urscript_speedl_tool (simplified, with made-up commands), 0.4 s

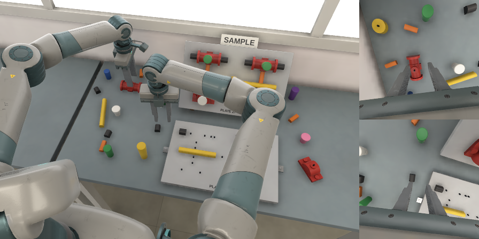R -86 873 603, 0 100 -2, 100 0 -6, 37. L -225 880 813, 0 100 0, -17 0 -98, 51. Base. Camera 964, -2 83 56, 100 2 0

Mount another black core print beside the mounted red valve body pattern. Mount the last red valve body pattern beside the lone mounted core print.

right: speedl(in_tool([0.008, -0.038, 0.095, -0.02, 0.03, -0.01]), a=5)
right: rq_move(181)
left: speedl(in_tool([-0.037, -0.026, 0.035, 0.00, 0.00, 0.00]), a=5)
left: rq_move(154)
set_base([0.000, 0.000, 0.000])
